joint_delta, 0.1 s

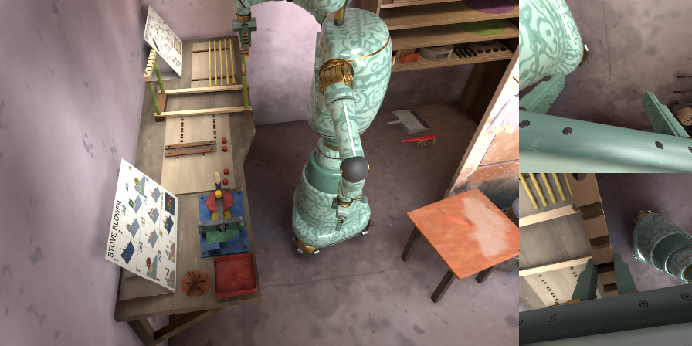R joints 102 53 -87 104 138 -121 -8, 462 -266 1116, 0 0 -100, -98 -20 0, 23. L joints -24 62 -67 98 -14 -36 103, -22 361 636, 6 -4 -100, 8 100 -4, 110. Torso joints 375. Base. Camera 140 1395 2020, 12 -67 -73, -99 -13 -4

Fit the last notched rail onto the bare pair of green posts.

R500453496473489509519477 L500500500500499500501500 B500500500
